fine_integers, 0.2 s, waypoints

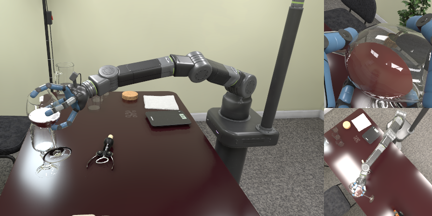R 862 329 284, 81 51 -28, 39 -84 -38, 98, tips 0 -48 146, 63 -4 147, -1 66 147, -50 -2 146. Camera 700 1196 695, -22 -88 -41, -98 21 7
86241,32858,28445,-21425,-1627,-14231,9794,0,-4803,14605,6326,-376,14652,-147,6591,14696,-4972,-193,14620

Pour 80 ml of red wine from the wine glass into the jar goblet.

86308,32477,28926,-20991,-1057,-13892,8295,0,-2646,14097,1758,22,13750,30,2313,14020,-877,44,13321
